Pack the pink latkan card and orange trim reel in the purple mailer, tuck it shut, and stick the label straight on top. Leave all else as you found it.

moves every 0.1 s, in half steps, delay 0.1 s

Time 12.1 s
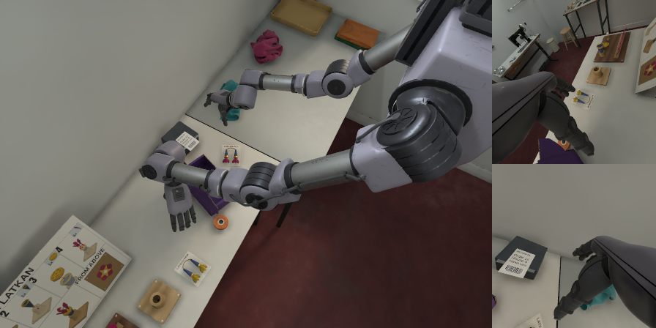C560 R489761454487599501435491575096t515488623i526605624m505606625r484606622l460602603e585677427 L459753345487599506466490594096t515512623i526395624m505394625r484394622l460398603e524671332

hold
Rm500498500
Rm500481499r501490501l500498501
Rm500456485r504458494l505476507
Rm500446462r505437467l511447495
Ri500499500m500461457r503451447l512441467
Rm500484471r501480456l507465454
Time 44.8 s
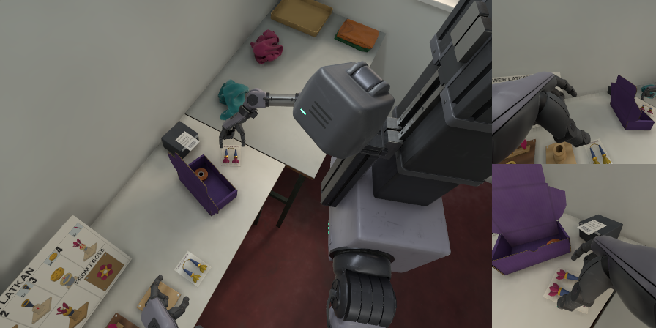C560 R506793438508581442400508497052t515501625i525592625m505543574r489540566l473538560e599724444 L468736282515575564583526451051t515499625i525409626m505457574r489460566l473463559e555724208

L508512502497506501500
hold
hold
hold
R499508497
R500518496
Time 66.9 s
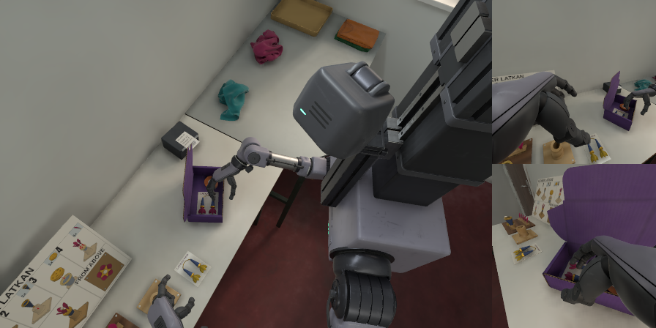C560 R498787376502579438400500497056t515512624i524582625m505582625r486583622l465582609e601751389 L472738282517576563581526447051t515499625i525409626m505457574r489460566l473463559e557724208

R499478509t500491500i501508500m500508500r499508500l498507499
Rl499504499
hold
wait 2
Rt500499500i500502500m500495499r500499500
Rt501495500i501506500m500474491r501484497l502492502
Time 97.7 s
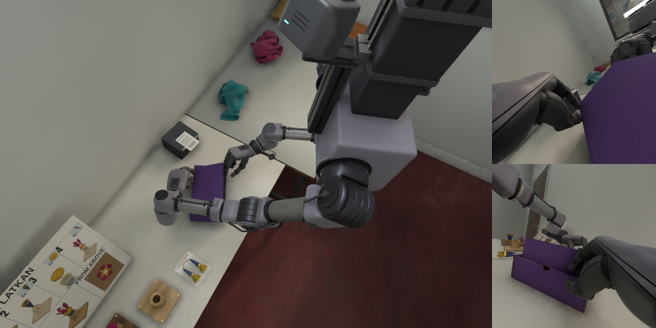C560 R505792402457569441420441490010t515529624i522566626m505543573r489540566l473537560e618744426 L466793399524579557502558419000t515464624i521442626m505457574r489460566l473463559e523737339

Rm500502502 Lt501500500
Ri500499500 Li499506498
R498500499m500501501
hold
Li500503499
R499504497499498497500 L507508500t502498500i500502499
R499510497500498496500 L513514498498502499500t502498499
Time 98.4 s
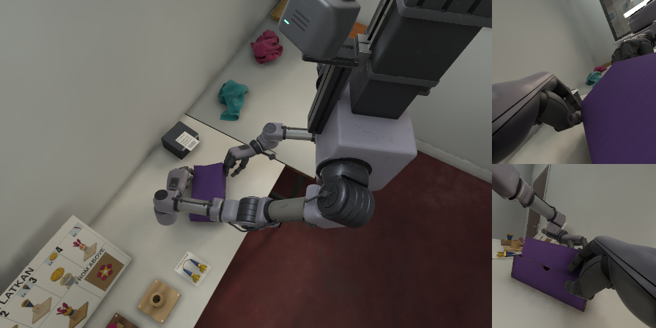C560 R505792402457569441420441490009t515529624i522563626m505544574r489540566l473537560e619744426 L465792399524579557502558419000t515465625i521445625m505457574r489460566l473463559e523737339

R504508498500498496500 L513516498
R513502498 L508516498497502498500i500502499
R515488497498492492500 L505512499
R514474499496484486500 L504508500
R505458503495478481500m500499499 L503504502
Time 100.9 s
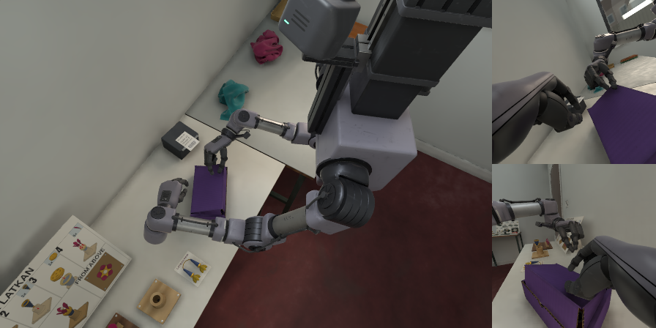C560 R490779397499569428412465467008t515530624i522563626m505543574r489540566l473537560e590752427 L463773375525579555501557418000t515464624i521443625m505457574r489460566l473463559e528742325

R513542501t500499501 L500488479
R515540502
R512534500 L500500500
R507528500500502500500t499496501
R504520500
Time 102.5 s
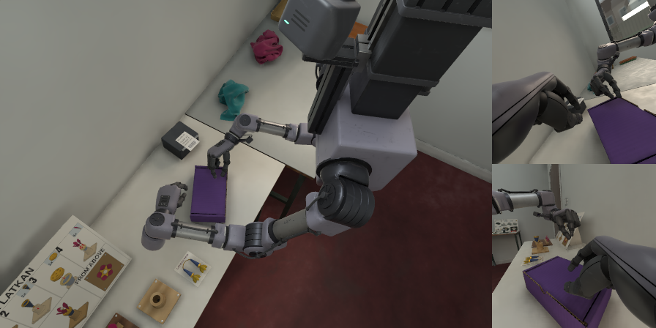C560 R493784397498569428412465468010t515528625i522563626m505543574r489540566l473537560e593752428 L463771371525579556502557418000t515464624i521443625m505457574r489460566l473463559e528742320

hold
hold
hold
R500500500 B498495502
B494487507
B490477512
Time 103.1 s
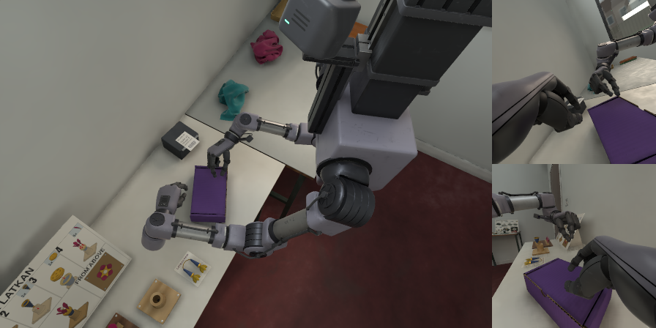C560 R493783398499569428412464468009t515530624i522563626m505543574r489540566l473537560e594752428 L464771371525579556502557418000t515464624i521443625m505457574r489460566l473463559e529742321

B486467517
B483458521
B480451525
B477444528
B475439531
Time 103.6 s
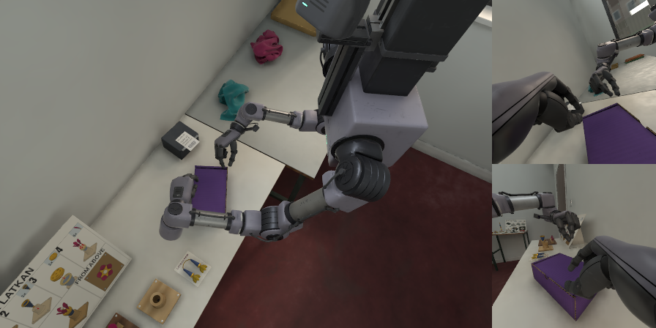C560 R502783410504569428415465461009t515530624i522563626m505543574r489540566l473537560e599752445 L474771381521579557508557418000t515464624i521443625m505457574r489460566l473463559e541742334

B474435533
B474433534
B473432534
B473433534
B474436533
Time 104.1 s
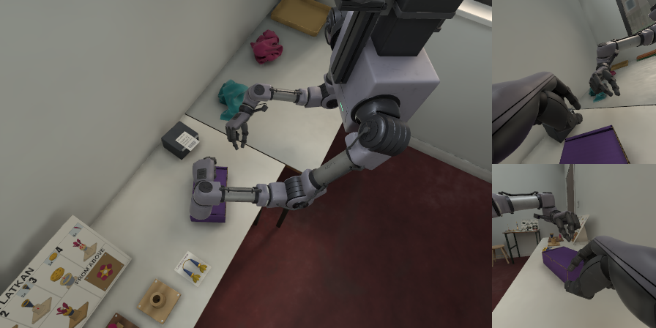C560 R514783433512569429420465452009t515530624i522563626m505543574r489540566l473537560e606752478 L490771401514579559517557420000t515464624i521443625m505457574r489460566l473463559e562742361

B476440531
B478445528
B481452524
B484460520
B487470516
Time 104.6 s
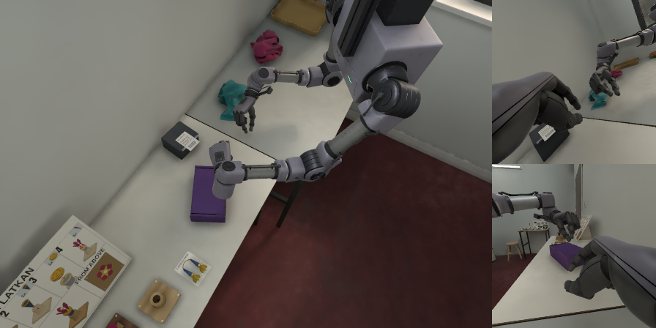C560 R523783454519569431425465444009t515530624i522563626m505543574r489540566l473537560e610752509 L502771420508579561525557422000t515464624i521443625m505457574r489460566l473463559e577742388

B491478512
B495488507
hold
hold
hold
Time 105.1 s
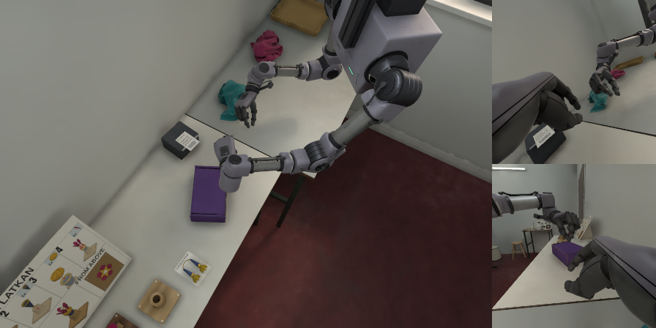C560 R524783459521569431427465442009t515530624i522563626m505543574r489540566l473537560e610752519 L504771424506579561527557423000t515464624i521443625m505457574r489460566l473463559e582742397

hold
hold
hold
hold
R496492507t500497500i500503499 L496500500502496501500t500504500i501495500
R489482515t500493500i501507499 L489502498501492503500t500508500i501492500
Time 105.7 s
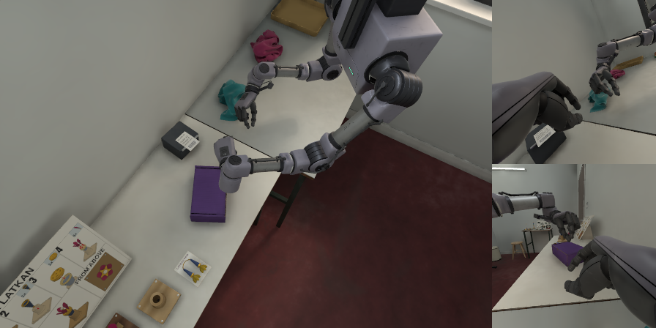C560 R524783458521569431427465442009t515530624i522563626m505543574r489540566l473537560e610752519 L504771424506579561527557423000t515464624i521443625m505457574r489460566l473463559e582742396

R478468526503500499500t500491500i501510500 L480504498502484504500t500510500i501490500
R469454537504500500500t500489500i501511500 L473504498504478505500t500511500i501489500
R461440551505500499500t500489500i501510500 L467504497505472507500t500511500i501489500
R458432559505500499500t500489500i501510500 L462506498504468509500t500511500i501489500
R454428563505500499500t500489500i501510500 L460506502506464510500t500511500i501490500
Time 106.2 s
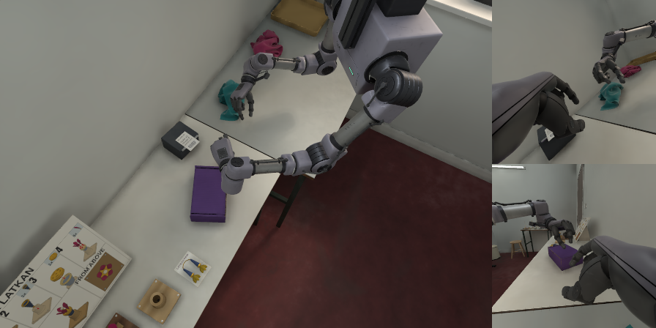C560 R518774466522571433427466441029t515516624i523577625m505543574r489540566l473537560e604752528 L498772423494578563537560429021t515478624i523428625m505457574r489460566l473463559e584743396

R454426563505500499500t500489500i501511500 L456506504506464510500t500511500i501490500
R454424566505500499500t500492500i501508500 L456508504507464509500t500512500i501489500
R456428567504502498500 L455506506506464510500t500509500i501491500
R456428567504502498500 L460508505506466510500
R457428565505502499500 L465508505506468510500
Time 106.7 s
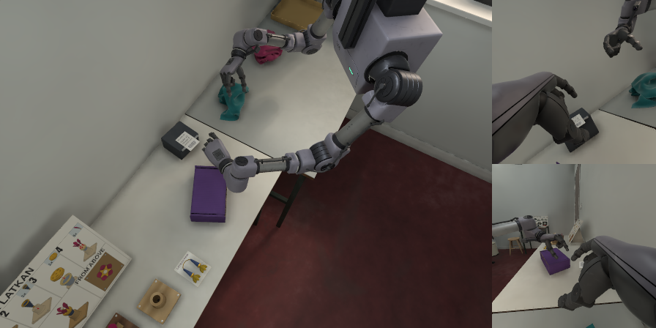C560 R507755483522574436426471440050t515502624i525591625m505543574r489540566l473537560e588745554 L486773424469573561551567446047t515496624i524411625m505457574r489460566l473463559e589746400

R461436558 L469504505505474507500t500501500
R467446548503502499500 L477502503503480506500
R477462535 L487502502
R485476521501500498500
R492490509 L498500499500498500500
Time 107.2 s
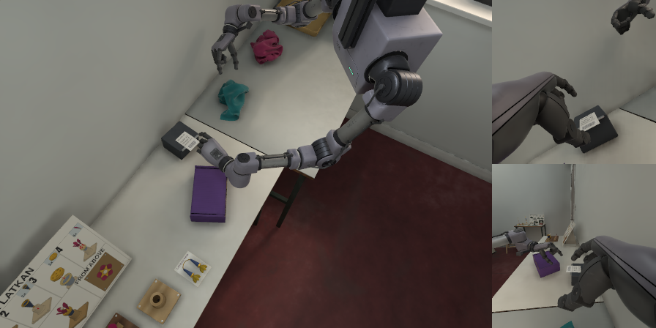C560 R498740497522576439425473440051t515501624i525591625m505543574r489540566l473537560e576729575 L479774425453569556556572459050t515498624i525409625m505457574r489460566l473463559e591747405

R496496502
L500500500
hold
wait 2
Lm500500501
Lt500503501i500496501m500499512
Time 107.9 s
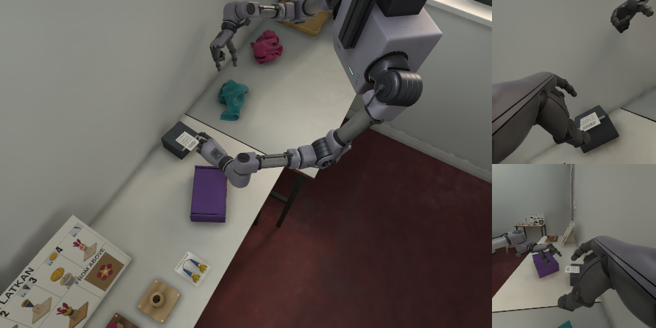C560 R497738498523576439425474439051t515501624i525591625m505543574r489540566l473537560e575727577 L479774425453568555557572460050t515498624i525409625m505457574r489460566l473463559e591747405

Lt500508500i501492501m500490532
Lt500512499i501492500m500461546
Lt500510498i501491498m500441535
Lm500457516
Lm500475501
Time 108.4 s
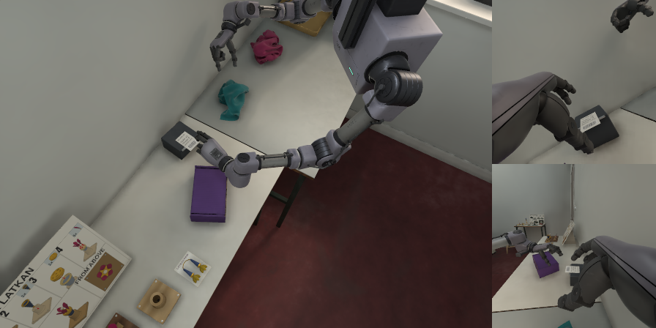C560 R497739498523576439425474439051t515501624i525591625m505543574r489540566l473537560e575727577 L479774424453569555557572460093t515511623i526397625m505409626r489460566l473463559e591747405

Lm500490500
Lm500494500
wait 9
L499502502t500496502i500503501
L499506502t500490502i499508501m500504500
L496510502t500487502i499511501m500507500
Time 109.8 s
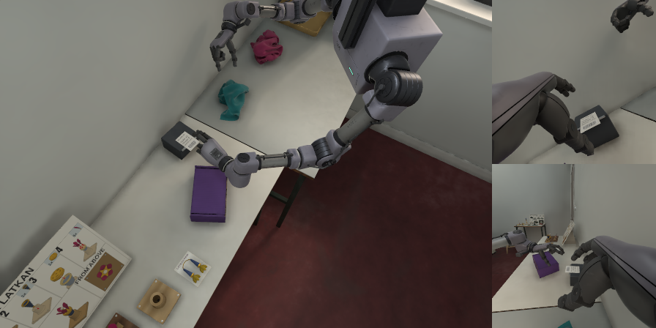C560 R497739498523576439425474439051t515501624i525591625m505543574r489540566l473537560e575727577 L479774425453569555557572460096t515511623i526396625m505394626r489460566l473463559e591747405

L496512502t500487500i499511500m500510499
L495514504t500490500i499510500m500510500
L497514505t500492500i499510500m500510500
L497516505t500491500i499510500m500511500
L495516504t500490500i499510500m500511500
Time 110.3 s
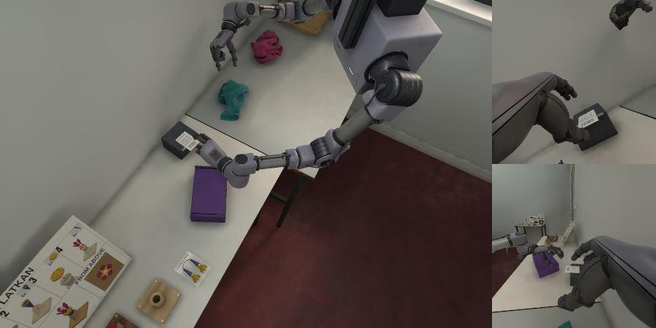C560 R497739498523576439425474439051t515501624i525591625m505543574r489540566l473537560e575727577 L478778425453568555557572460067t515493625i524414626m505408625r489460566l473463559e589747405

L495516504t500490500i499510500m500511500
L495516504t500491500i499510500m500510500
L497516505t500491500i499505500m500511500
L494516506t500497500i499506500m500510500
L494516506t500496500m500505500
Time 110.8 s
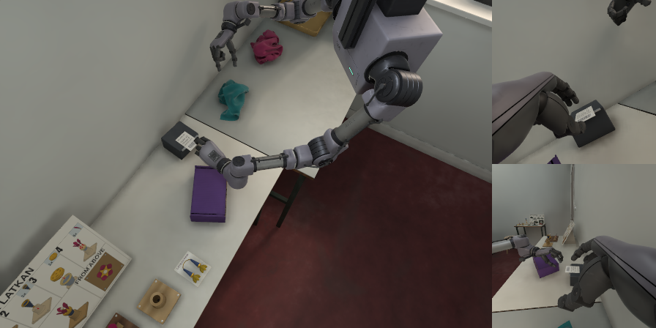C560 R497739498523576439425474439051t515501624i525591625m505543574r489540566l473537560e575727577 L477782427453568555557572460036t515478625i523429626m505426625r489460566l473463559e587746405

L495516504t500497499i500502499
L495516504t501488497i500506498m500505498r500499498l500500499
L495516504t500499500i500501500m500501500r500499500l500500501
L494514506t500494499i500503500m500503499r500500499l500500499
L493514508t499504501i500497501m500499501r500500501l500500501
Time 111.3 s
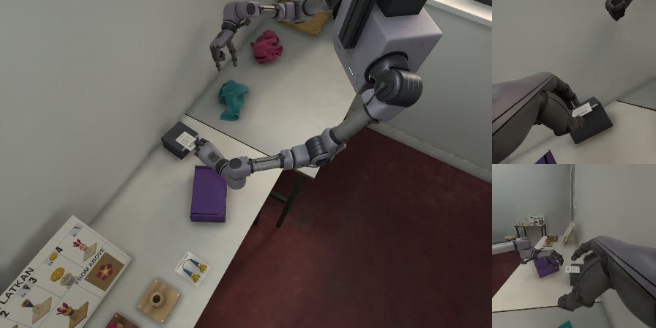C560 R497739498523576439425474439051t515501624i525591625m505543574r489540566l473537560e575727577 L475786428453568555557572460020t516469623i522435624m505434624r489460565l473463559e584745405

L489512510
L483510513
L478506515
L474506517
L474504517
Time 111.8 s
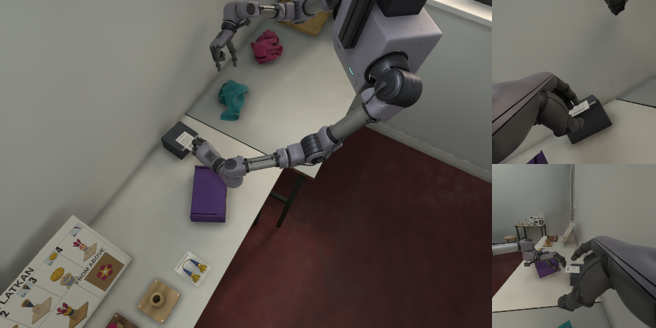C560 R497739498523576439425474439051t515501624i525591625m505543574r489540566l473537560e575727577 L472789431453568556557572460025t515473624i522432625m505433625r489460566l473463560e579742405

L477504516
L484504511
L490502508
L495500504
hold
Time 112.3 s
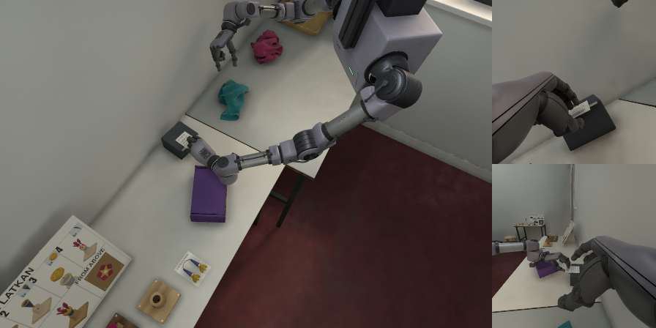C560 R497739498523576439425474439051t515501624i525591625m505543574r489540566l473537560e575727577 L467790434453568555557572460026t514473624i522432625m505433625r489460566l473463560e572738406

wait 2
Lt501497500i500504500m500504500
Lt501495500i500505500m500505500
Lt500495500i499505500m500505500
Lt500496500i499505500m500505500
Lt500496500i499505500m500505500
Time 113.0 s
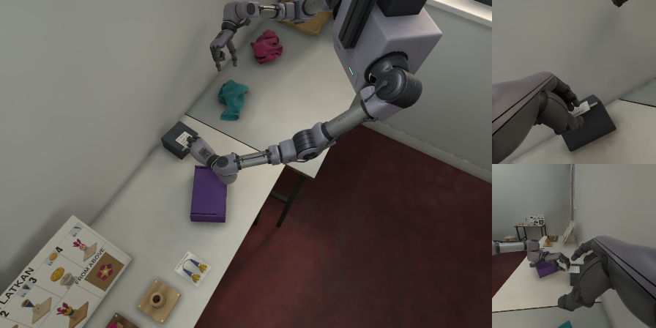C560 R497739498523576439425474439051t515501624i525591625m505543574r489540566l473537560e575727577 L467790434453569555557572460017t515469624i522437625m505437625r489460566l473463560e572738406

Lt500496500i499506500m500506500
Lt500496500i499506500m500506500
Lt500496500i499506500m500506500
Lt500496500i499506499m500505499
Lt500498499i500502499m500502498
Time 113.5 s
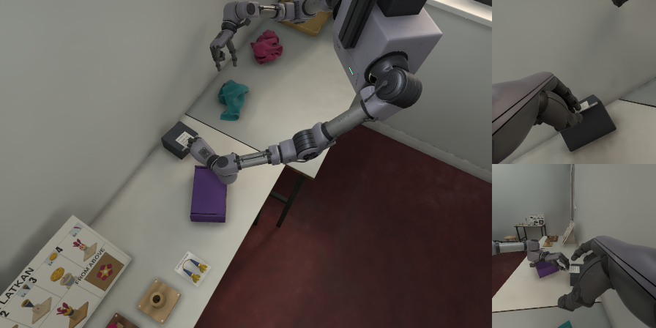C560 R497739498523576439425474439051t515501624i525591625m505543574r489540566l473537560e575727577 L467790434453568555557572460004t515464625i521446626m505445626r489460566l473463560e572738406

Lt501494497i500502498m500504497r500500498l500500498
Lt501490496i500504498m500506497r500500497l500500497
Lt501490497m500507497r500500497
Lt501492498r500500497l500500497
Li500505498r500500497
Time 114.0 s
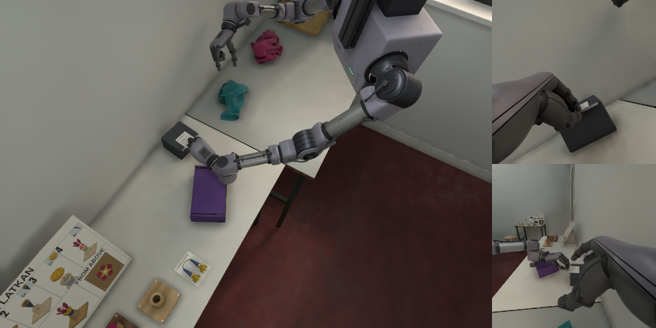C560 R497739498523576439425474439051t515501624i525591625m505543574r489540566l473537560e575727577 L466789434453568556556572460000t515461623i521447625m505445626r489459563l473463557e572738406

Lr500500497l500500498
Lr500500497l500500498
L501502498r500499497l500499498
L501498498r500499497l500499498
L501492498
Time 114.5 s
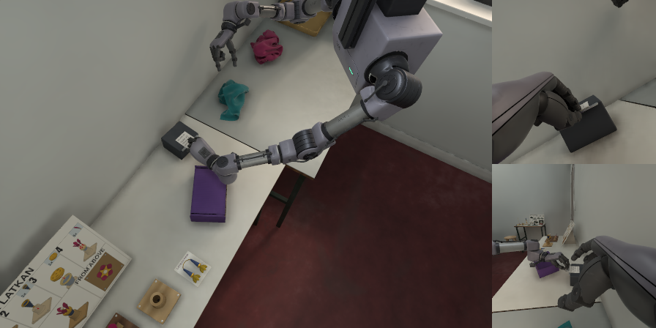C560 R497739498523576439425474439051t515501624i525591625m505543574r489540566l473537560e575727577 L466789434452568556556572460000t515461623i521448625m505445626r488459559l473462554e572738406

L503484499
L505472496i500506498m500506497r500499499l500499499
L509462493
L510454487500498500500t500493497r500499499l500499499
L510450478500494500500m500503498l500499499
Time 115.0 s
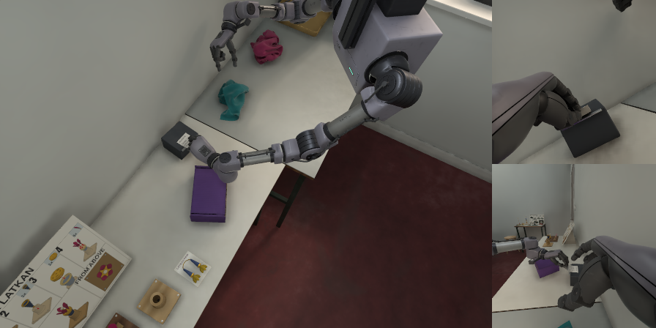C560 R497739498523576439425474439051t515501624i525591625m505543574r489540566l473537560e575727577 L467784434453569555557572459000t515460623i521448625m505449624r488458556l472461552e576740408

L513452461502488501500m500503499
L514456441501482503500
L513466422501474503500
L514476409498468503500
L521486401498464503500
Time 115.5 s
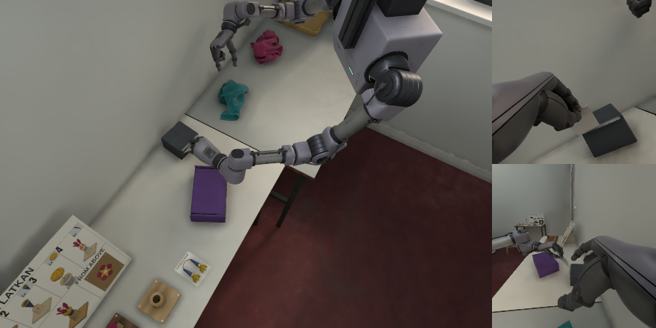C560 R497738498523576439425474439051t515501624i525591625m505543574r489540566l473537560e575727577 L470773422446568549561572467000t515460623i521449625m505449625r488457556l472460551e587746407

L530494402500462504500
L539500405501464503500
L551506409500464500500
L557510415501466498500
L556512428501470498500
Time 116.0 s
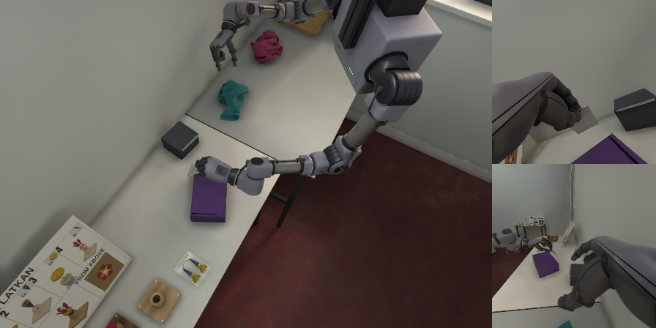C560 R497738498523576439425474439051t515501624i525591625m505543574r489540566l473537560e575727577 L478771396432567529567573487000t515460623i521449625m505449625r488457556l472460551e604751400

L545510447501476498500
L531508463501482498500
L518506481501490498500
L507504492
hold
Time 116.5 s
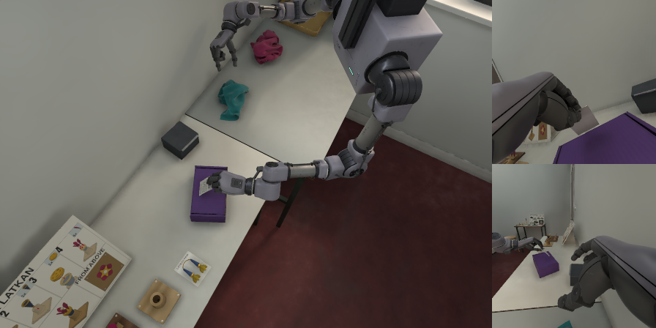C560 R497739498523576439425474439051t515501624i525591625m505543574r489540566l473537560e575727577 L489773383429568517569572500000t515460623i521449625m505449625r488457556l472460551e616752397

hold
hold
L500506500500498500500
L502514501
L503526502
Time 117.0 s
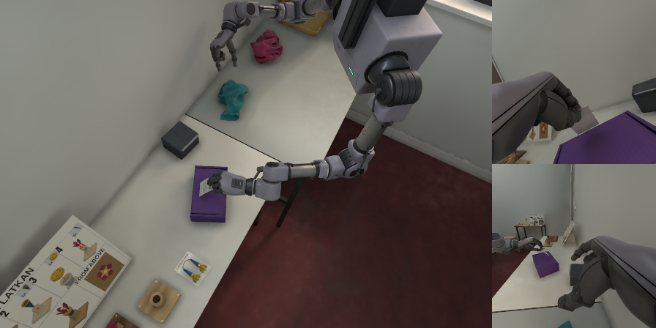C560 R497739498523576439425474439051t515501624i525591625m505543574r489540566l473537560e575727577 L489773383429568517569572501000t515460623i521449625m505449625r488457556l472460551e617752398

L505534503
L506538501
L509536501500498500500
L510532499
L512532500
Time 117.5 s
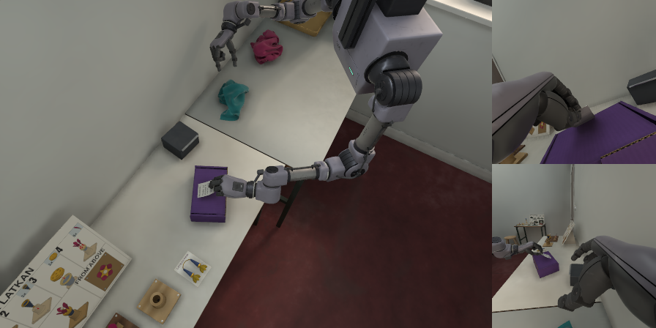C560 R497739498523576439425474439051t515501624i525591625m505543574r489540566l473537560e575727577 L490781383429568516569572502000t515460623i521449625m505449625r488457556l472460551e617752397

L512530500
L512526500
L509520501
L504514500
hold
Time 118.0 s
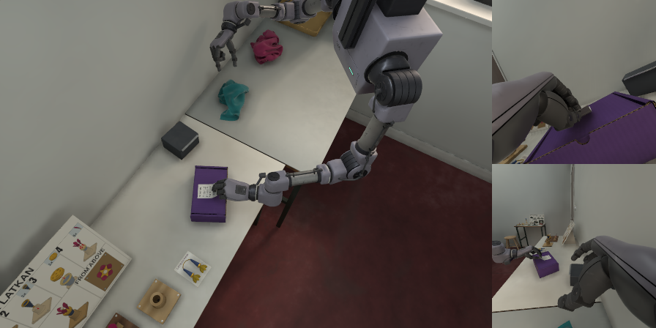C560 R497739498523576439425474439051t515501624i525591625m505543574r489540566l473537560e575727577 L493788383429568515569572502000t515460623i521449625m505449625r488457556l472460551e619752395

hold
hold
L498498499501504494500t500496499i500503499m500501499
L496498500504508486500t500499500i500501500m500501500
L491496499508510479500t500501500i500499500m500499500
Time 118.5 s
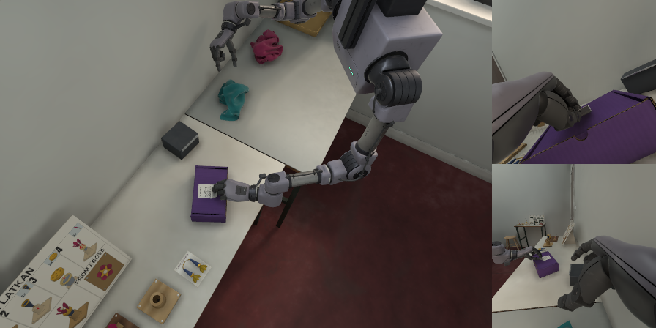C560 R497739498523576439425474439051t515501624i525591625m505543574r489540566l473537560e575727577 L493789383430569516570571501000t515460623i521449625m505449625r488457556l472460551e619751395

L489496498510512471500
L488496497509514468500t500501500i500499500m500498500
L488498497509514466500t500502500i500498500
L488500497510514467500t500506500i501494500m500495500r500500501
L488498497510514467500t500513500i501489500m500489500r500502505l500501504
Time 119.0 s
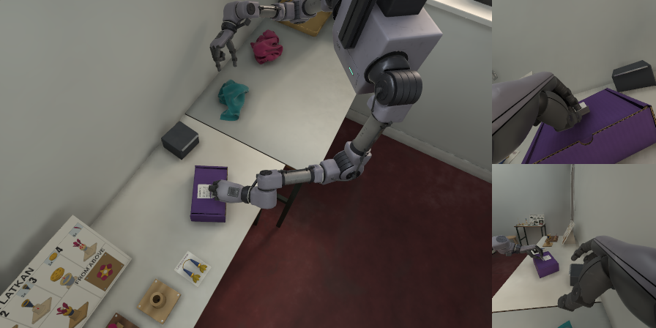C560 R497739498523576439425474439051t515501624i525591625m505543574r489540566l473537560e575727577 L491789383451582529585552497000t515462623i521447625m505447625r488457556l472460551e611751394

L488500497509514468500t500514501i501490501r500503506
L487500499510514467500t500512501i501493501m500493501r500502506l500501505
L489502498510514467500t500508501r500501505l500501504
L489502498510516467500r500500504l500501504
L491502499509516468500
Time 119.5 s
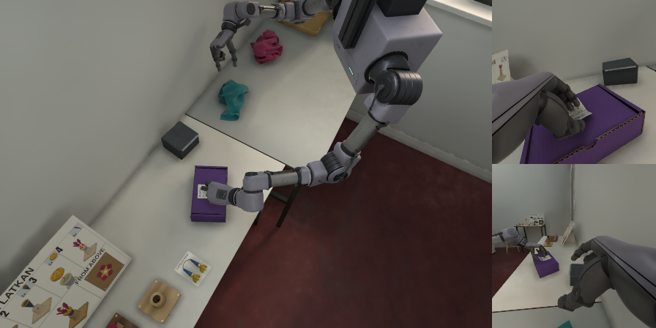C560 R497739498523576439425474439051t515501624i525591625m505543574r489540566l473537560e575727577 L489789384480589542596526490028t515478624i522435626m505435625r489460563l473461557e597747389

L493502500509514468500t499500500
L496502500506512474500t499498500
L496502500505510480500t500497500
Lt500496499i500503499m500502499
Lt500491499i500505499m500504499r500500498l500500499
